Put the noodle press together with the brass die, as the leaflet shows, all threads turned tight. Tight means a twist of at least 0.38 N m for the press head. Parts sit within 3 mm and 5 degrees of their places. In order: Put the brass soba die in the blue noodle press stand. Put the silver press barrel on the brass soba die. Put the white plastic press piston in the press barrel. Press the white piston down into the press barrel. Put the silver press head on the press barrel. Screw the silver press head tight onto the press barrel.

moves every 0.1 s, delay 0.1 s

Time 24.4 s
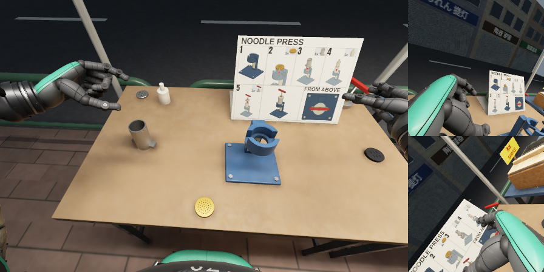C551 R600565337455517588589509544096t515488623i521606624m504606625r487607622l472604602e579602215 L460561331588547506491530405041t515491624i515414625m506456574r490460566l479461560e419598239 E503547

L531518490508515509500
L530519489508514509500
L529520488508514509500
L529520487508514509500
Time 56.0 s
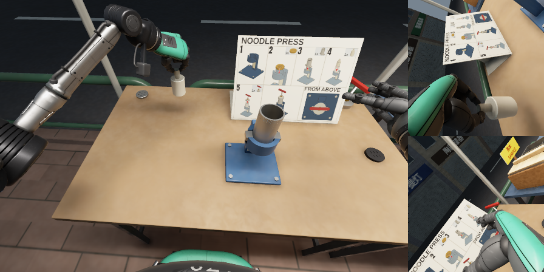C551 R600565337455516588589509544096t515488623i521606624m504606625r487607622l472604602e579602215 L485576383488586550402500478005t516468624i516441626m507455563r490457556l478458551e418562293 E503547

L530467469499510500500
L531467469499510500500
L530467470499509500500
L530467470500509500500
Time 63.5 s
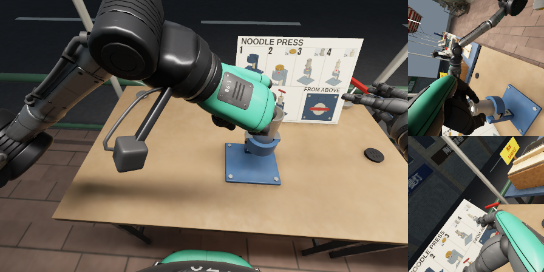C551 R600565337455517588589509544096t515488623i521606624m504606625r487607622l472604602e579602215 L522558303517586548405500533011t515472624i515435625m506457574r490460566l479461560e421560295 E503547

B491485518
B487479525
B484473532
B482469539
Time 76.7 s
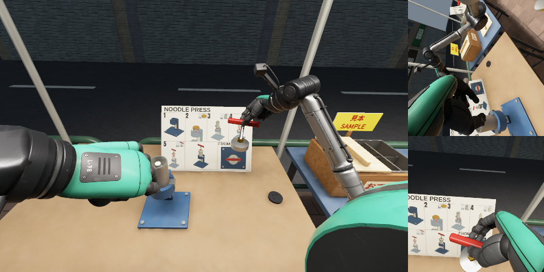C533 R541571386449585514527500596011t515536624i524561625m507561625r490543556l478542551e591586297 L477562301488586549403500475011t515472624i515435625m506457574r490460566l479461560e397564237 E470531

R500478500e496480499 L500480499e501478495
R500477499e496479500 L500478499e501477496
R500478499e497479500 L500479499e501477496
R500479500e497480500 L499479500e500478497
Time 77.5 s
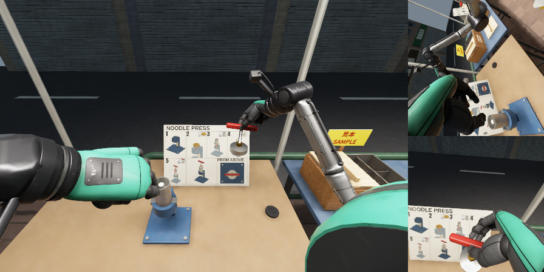C532 R539573389449585514527500596011t515536624i524561625m507561625r490543556l478542551e587589300 L475564304488586549403500475011t515472624i515435625m506457574r490460566l479461560e396565237 E470531

R500488499e495487498 L500489499e500486496
R500495500t505523491i497488496e495496499
hold
hold
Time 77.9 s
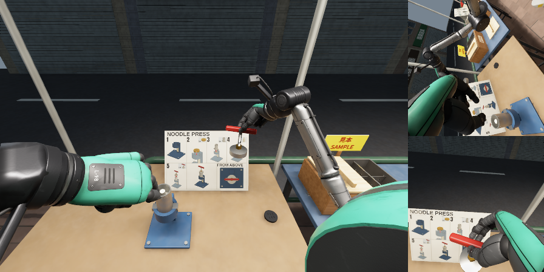C532 R539575390449585514527500596011t516536624i523561625m506561625r490543556l478542551e584590299 L475567304488586549403500475011t515472624i515435625m506457574r490460566l479461560e396565236 E470531

L500498500
hold
hold
B501507500
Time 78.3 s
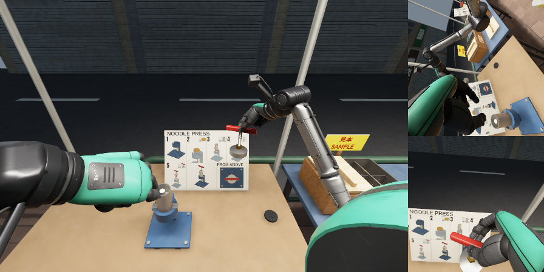C532 R539575390449585514527500596010t517536624i523562625m506561625r490543556l478542551e584590299 L475566304488586549403500475011t515472624i515435625m506457574r490460566l479461560e396565236 E470531

B503519500
Rt503523490m499490496 B504531499
R492495496500500499500 B506541499
B507550500
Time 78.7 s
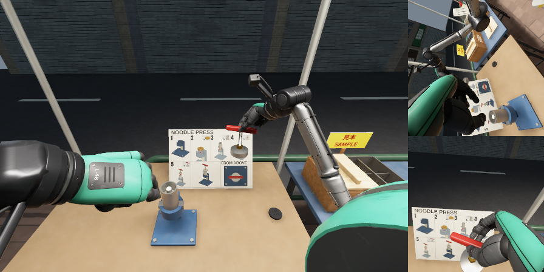C532 R539575390448584514527500596010t516536624i523562625m506561625r490543556l478542551e584590299 L475566304487586549403500475011t515472624i515435625m506457574r490460566l479461560e396565236 E470531

R495496497 B508557500
Rt502522491 B509560499
B509560498
B508558499
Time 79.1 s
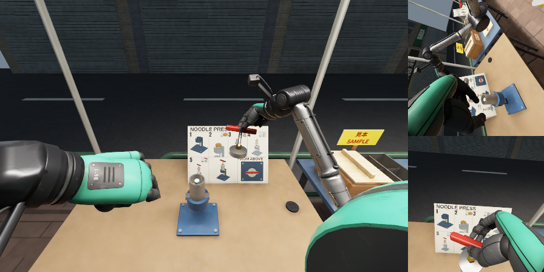C532 R539575390449585514527500596010t516536624i523562625m506561625r490543556l478542551e587590301 L475566304488586549403500475011t515472624i515435625m506457574r490460566l479461560e400565238 E470531

B508553499
B507546499
B505536500
B503524500
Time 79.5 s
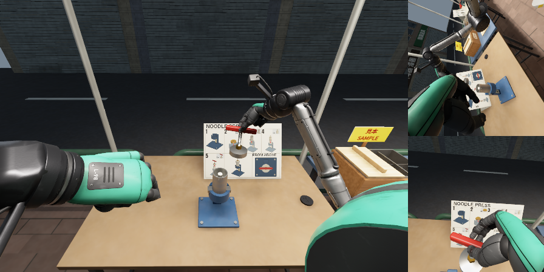C532 R539574390449585514527500596010t516536624i523562625m506561625r490543556l478542551e587590301 L475566304488586549403501475011t515472624i515435625m506457574r490460566l479461560e399565238 E470531

B502512500
hold
hold
hold
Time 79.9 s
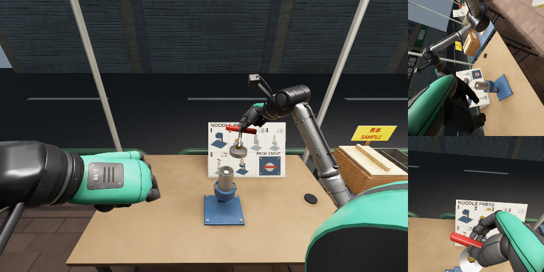C532 R539575390449585514527500596010t516536624i523562625m506561625r490543556l478542551e584590300 L475566304488586549403501475011t515472624i515435625m506457574r490460566l479461560e396565236 E470531

hold
hold
hold
hold
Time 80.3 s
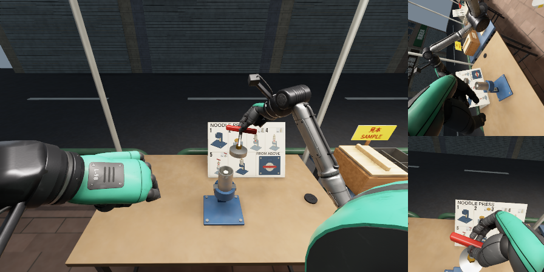C532 R539575390449585514527500596010t516536624i523562625m506561625r490543556l478542551e584590300 L475566304488586549403500475011t515472624i515435625m506457574r490460566l479461560e397565237 E470531

hold
R500500498500499500500
R496501494500497500500
R490502489500493500500
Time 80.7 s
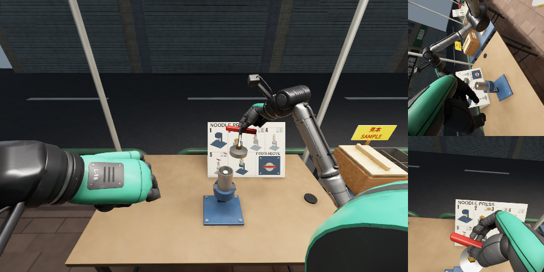C532 R539575389449585514526500597010t516536624i523562625m506561625r490543556l478542551e584590299 L475566304488586549403500475011t515472624i515435625m506457574r490460566l479461560e396565236 E470531

R486504484500490500500t501522491
R483507479500488500500
R482509477500486500500
R483508479500486500500
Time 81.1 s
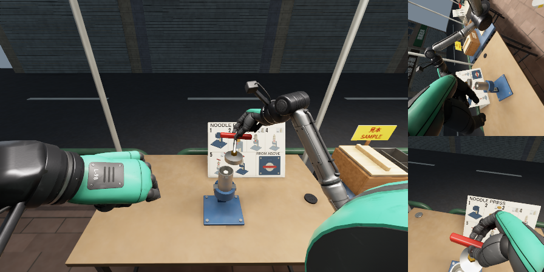C532 R533578382448585506511500599010t515536624i523561625m506561625r490543556l478542551e584592296 L475566304488586549403500475011t515472624i515435625m506457574r490460566l479461560e396565236 E470531

R485506483500489501500
R489503488500492501500
R494501492499495500500
hold
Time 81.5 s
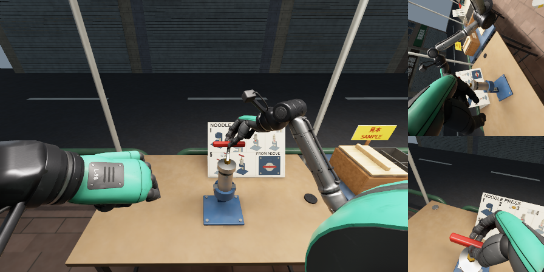C532 R527581375447585498496500600010t515536624i523561625m506561625r490543556l478542551e584594293 L475566304488586549403500475011t515472624i515435625m506457574r490460566l479461560e396565236 E470531

R500499499
hold
R500499499
hold
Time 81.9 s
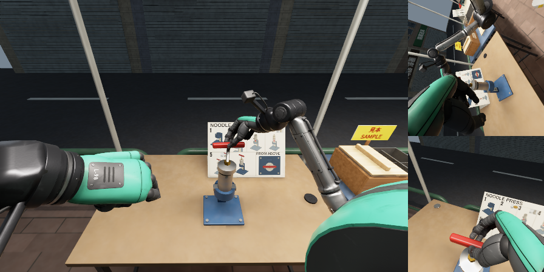C532 R527581375447585497495500600010t514536624i523561625m506561625r490543556l478542551e584594293 L475566304488586549403500475011t515472624i515435625m506457574r490460566l479461560e396565236 E470531

R499499500501500500500
R499500500502501500500
R499502500502501499500
R499503500502501499500
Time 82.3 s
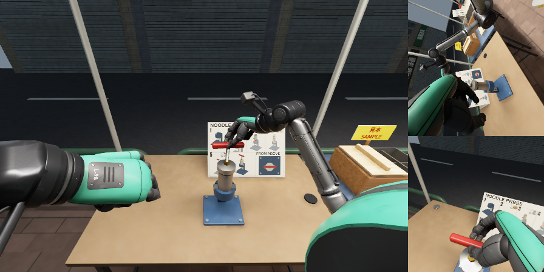C532 R526582375447585499496499600010t514536624i523561625m506561625r490543556l478542551e584595292 L475566304488586549403500475011t515472624i515435625m506457574r490460566l479461560e396565236 E470531

R499504500
R500504500501501500500
R500504500
R500503499
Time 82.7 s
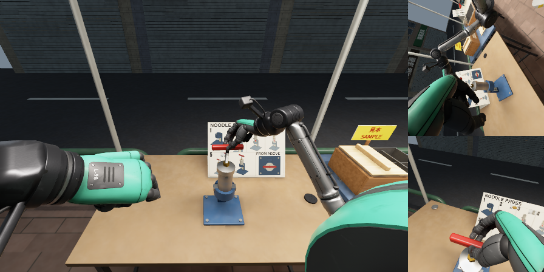C532 R526584375448585501497497600010t514536624i523561625m506561625r490543556l478542551e584596291 L475566304488586549403500475011t515472624i515435625m506457574r490460566l479461560e396565236 E470531

R500502499
R501502499
hold
R500501500
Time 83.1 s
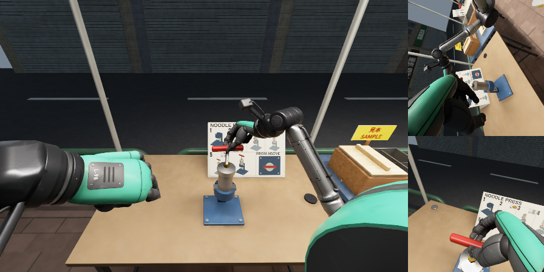C532 R526585375448585501497497600010t515536624i523561625m506561625r490543556l478542551e584596290 L475566304488586549403500475011t515472624i515435625m506457574r490460566l479461560e396565237 E470531

hold
hold
R499500500500500498500t502516494i499490497m500491496
R499500500500500495500t501506498i500497499m500497499
R498500500500500490500t500499500i500501500m500501500
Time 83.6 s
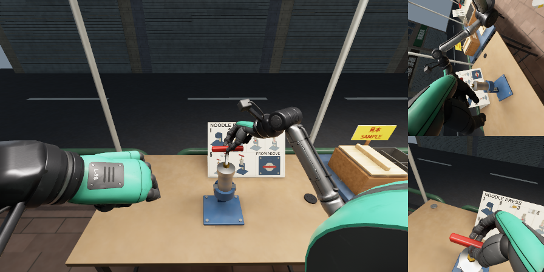C532 R526585375450586501497497600011t515535624i523561625m506561625r490543556l478542551e584596290 L475566304488586549403500475011t515472624i515435625m506457574r490460566l479461560e396565237 E470531

R498499500499500485500t500499500i500502500m500502500
R498499500499500483500t500499500i500502500m500502500
R498499500500500483500t500498500i500502500m500502500
R498499500500500483500t500494500i500504500m500504500r500499501l500499501
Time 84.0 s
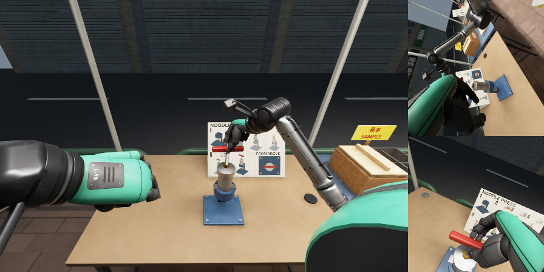C532 R526586375469595500497499600015t515533624i523563625m506564625r490543556l478542551e586591296 L475566304488586549403500475011t515472624i515435625m506457574r490460566l479461560e396565237 E470531

R498499500500500483500t500499500i501498500m500497500r500497510l501498509
R498499500500500483500t500499500i501496500m500495500r500498510l501498509
R498499500500503484500t501500500
R498499500499517490500t500499500i500495500
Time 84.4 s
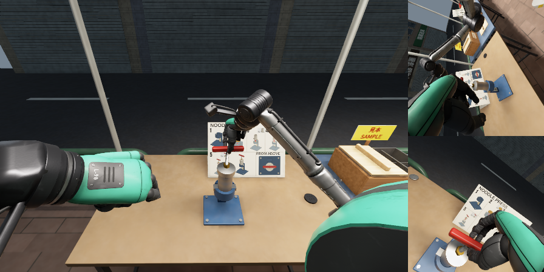C532 R526586375494600501497499600017t515530624i524562625m506562626r490540565l479539559e586584304 L475566304488586549403500475011t515472624i515435625m506457574r490460566l479461560e396565237 E470531

R499499499500531497500i500495500m500500499
R499498499500532500500i500495500
R498498499500527500500i500495500e494483517
R498499499500523500500i500495500e517454523
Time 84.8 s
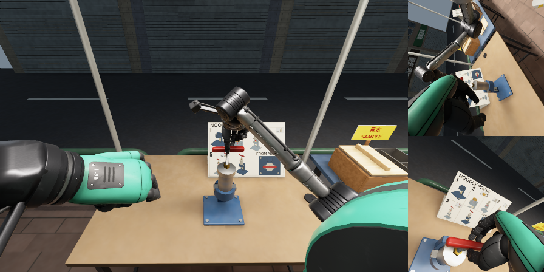C532 R526585375499600500535500594016t514529624i524557626m506564626r490540566l479539560e578583310 L475566304488586549403500475011t515472624i515435625m506457574r490460566l479461560e396565237 E470531

R502500500500523500500i500494500m500499500e523438524
R503501500500523500500t502509498i499497498m500495498e514438521
R503501500500524500500t505521494i498493496m499489495r500500498l500500497e504444517
R502501499499524501500t507531488i497489494m499483492r500500497l501500497e496451514
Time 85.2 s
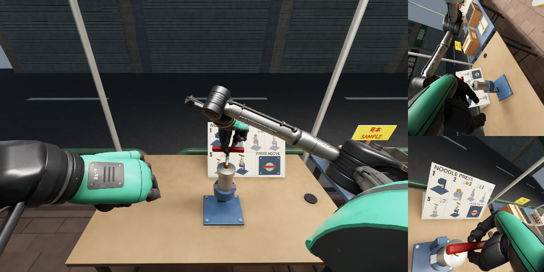C532 R525585375500600501564499576015t512529624i524553626m507564626r490540566l479539560e584560320 L475566304487586549403500475011t515472624i515435625m506457574r490460566l479461560e396565237 E470531

R501500500499523501500t506531488i497487494e493455511
R501499500500523500500i496486494m499483493r500500497l501501498e487463510
R502499500500517500500t503519494i497491496m499489496r500500499l500500499e489471507
R502499500500499500500t501505499i499498499m500498499r500500501l500500501
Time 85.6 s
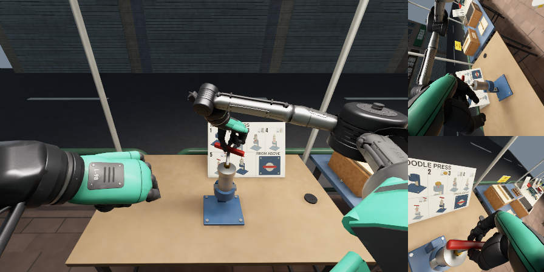C532 R526586375499600501586500551012t514531624i524554625m506563625r490540562l479540556e581542325 L475566304488586549403500475011t515472624i515435625m506457574r490460566l479461560e397565237 E470531

R501499499500482500500t500499500i501501500m500501500
R501496499500477500500t500499500i500501500m500502500
R501492499500479500500t499498500i500501500m500503500
R500485499500480500500t500498500i500502500m500504500
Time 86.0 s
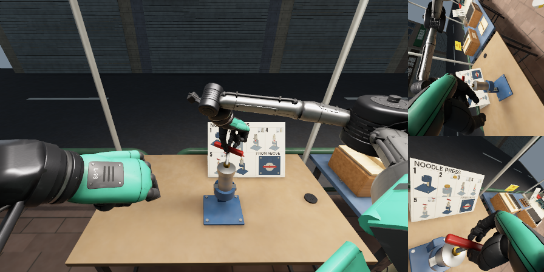C532 R526584375499600501573500568016t514529624i525557626m506564625r490540564l479540557e585538323 L475566304488586549403500475011t515472624i515435625m506457574r490460566l479461560e396565237 E470531

R499483500500475500500t500495500i500507500m500504500r500500501
R499490500499462500500t501496500i499511499m500502500l500500501
R500497499499450500500t501499500i499509500r500500502
R501500499500445500500l500500502
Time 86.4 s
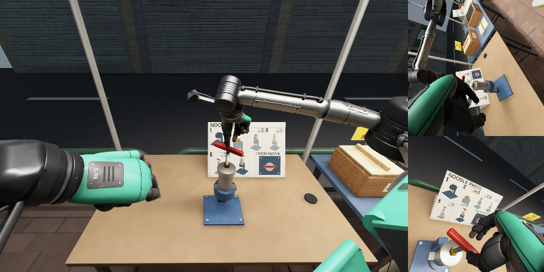C532 R526579375499600500534500594027t514525624i524565625m506568625r490540564l479540558e594537318 L475566304488586549403501475011t515472624i515435625m506457574r490460566l479461560e397565237 E470531

R501500499500444500500
R501501499500446501500
R500501500499448501500
R500500501499449501500
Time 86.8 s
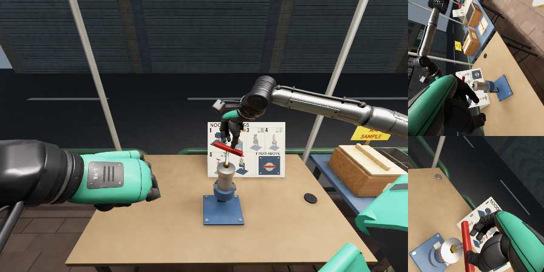C532 R526579375500600500456500590027t515526624i524568626m506568625r490540566l479539560e606538307 L475566304488586549403500475011t515472624i515435625m506457574r490460566l479461560e396565237 E470531

R499500501500450501500
R500500500500450501500
R500500500499449501500e485496517 Le500499500
R500500500498448501500
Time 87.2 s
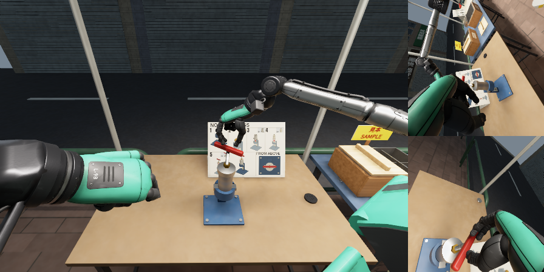C532 R526580375500600501407500537027t515526624i524568626m506568625r490540566l479540560e607538306 L475566304488586549403500475011t515472624i515435625m506457574r490460566l479461560e396565237 E470531

R500498501499446500500
R499500500499443500500
R499499500499443500500
R499504499499451499500t500504500i500494500m500495500
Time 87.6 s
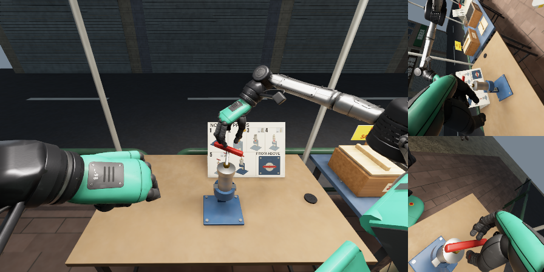C532 R526579375499600502409500459027t515526624i524568626m506568625r490540566l479540560e594537317 L475566304488586549403500475011t515472624i515435625m506457574r490460566l479461560e396565237 E470531

R499513499499465499500
R500516499499480499500t500504500i500494500m500495500
R501512499499492499500t500504500i500494500m500495500
R501507499499505499500i500494500m500499500e503498499
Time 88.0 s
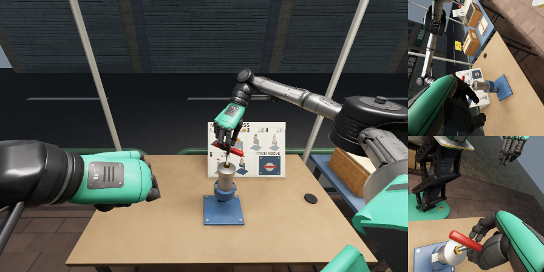C532 R526584375499600501436500424018t515530624i524562626m506563626r490540566l479540560e581539325 L475566304488586549403500475011t515472624i515435625m506457574r490460566l479461560e397565237 E470531

R501503500500518500500t500503500i500499499
R501501500500532500500t501504499i499496499m500497499
R501502500500546500500t502515495i498491497m500489496r500500498l500500498
R501501500500555500500t504525490i497485495m499483493r500500497
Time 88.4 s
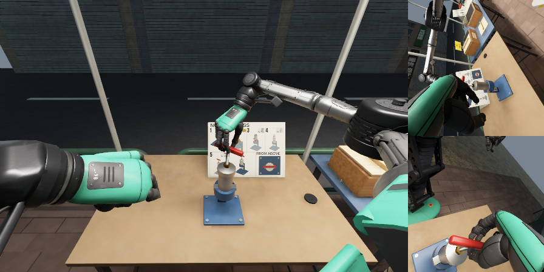C532 R526586375500600500414500449014t514532624i524558625m507564626r490540566l479540560e587539322 L475566304488586549403500475011t515472624i515435625m506457574r490460566l479461560e396565237 E470531

R501501500501558500500t506529487i497486494m498481491l501500497
R500501500501556501500t506529488r500500497
R500501500501552501500r500500497l501501498
R500501500501549501500m500483492l501500498
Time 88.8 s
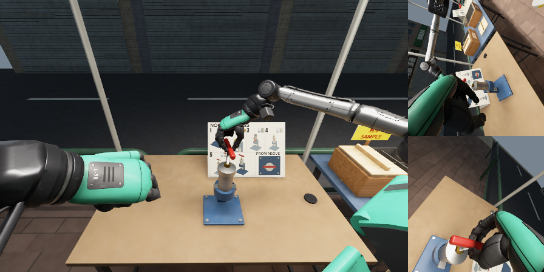C532 R526585375500600500404500526011t513533624i523556625m505562625r490540562l479540556e603539310 L475566304488586549403500475011t515472624i515435625m506457574r490460566l479461560e396565237 E470531

R500501500501548501500t506529487r500500497l500500498
R500501500501548501500
R500501501500549500500r500501497l500500498
R501500501500551500500
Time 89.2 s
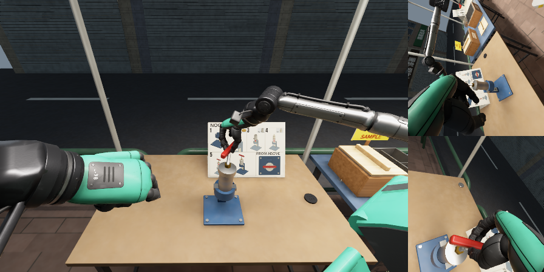C532 R526586375499600500443499582011t514533624i523557625m507562625r490540559l479540554e608539304 L475566304488586549403500475011t515472624i515435625m506457574r490460566l479461560e396565237 E470531

R500500501501553500500r500501498l500501498e482497520 Le500499500
R500500501501556500500
R500500501501557499500
R500499500500557499500r500501499l500501499
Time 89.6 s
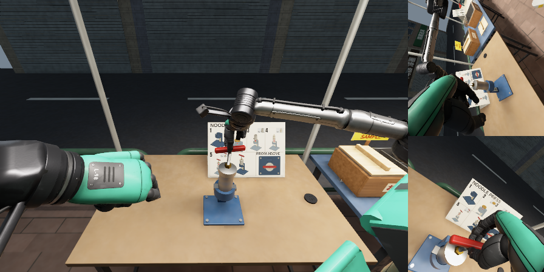C532 R526586375498600500518500598011t514533624i523557625m507562625r490541557l478541552e602538311 L475566304488586549403500475011t515472624i515435625m506457574r490460566l479461560e396565237 E470531

R500499500500557499500e456498531
R501499500500557499500
R501498499500539498500t503515495i499493497m499491496e468497517
R500499499499506499500t500499500i500499500m500499500r500499500
